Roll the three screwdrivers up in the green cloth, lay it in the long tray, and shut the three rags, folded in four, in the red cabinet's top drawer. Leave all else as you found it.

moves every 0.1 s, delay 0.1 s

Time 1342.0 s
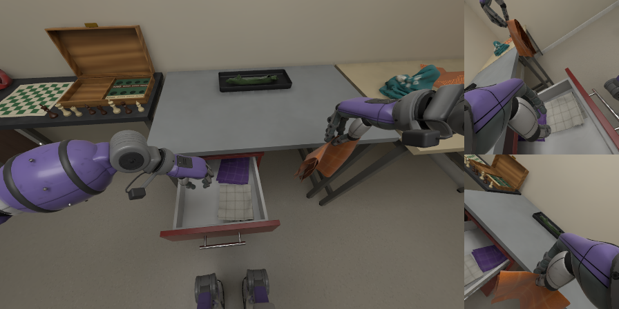C555 R561571313497600508467491594000t511536625i522549625m505553626r487547621e626523234 L471611300500600500403500475020t515471624i521435625m504436625r487435622e387556254 E495555

L455485495499496500500
L453486495499496500500
L453487495500496500500
L451488495500496500500
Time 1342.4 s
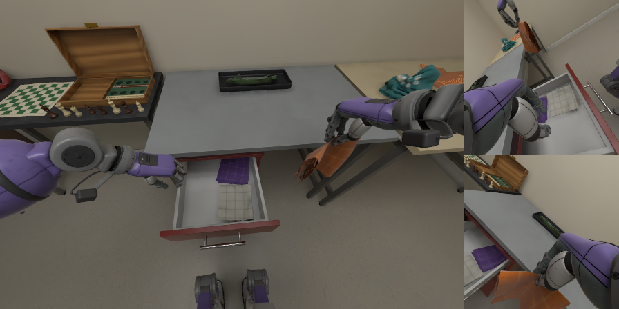C555 R561571313497600508467491594000t511536625i522549625m505553626r487547621e626523234 L452605298500600500405500469020t515471624i521435625m504436625r487435622e378545240 E495555

L448490495500496501500
L447493495499496501500
L445494495499496500500
L445496494500496500500
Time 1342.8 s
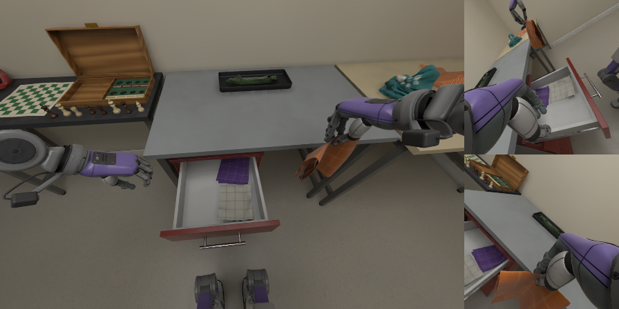C555 R561571313497600508467491594000t511536625i522549625m505553626r487547621e626523234 L431600296500600500407500464020t515471624i521435625m504436625r487435622e374533227 E495555

L454497495500497500500
L468499497500498500500
L483500499
hold
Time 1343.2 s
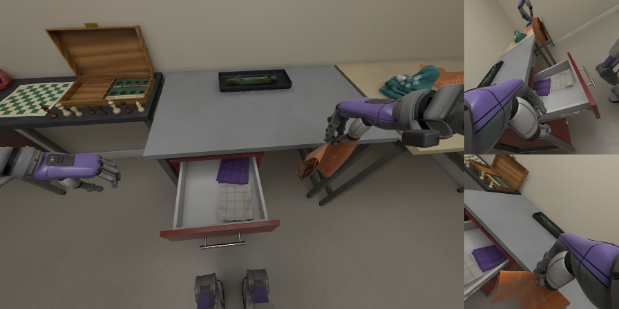C555 R561571313497600508467491594000t511536625i522549625m505553626r487547621e626523234 L411599294501600500409501459020t515471624i521435625m504436625r487435622e374526219 E495555

L499500499
hold
L500501500
L501501501
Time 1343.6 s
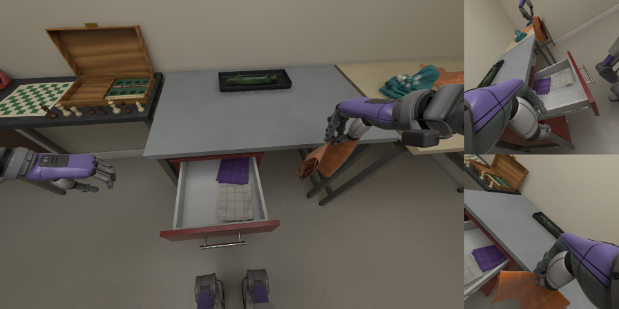C555 R561571313497600508467491594000t511536625i522549625m505553626r487547621e626523234 L410599293500600500409501459020t515471624i521435625m504436625r487435622e373525219 E495555

L502500501 B500501500
L503500501 B499503500
L504500501 B499505500
L506500502 B499506500
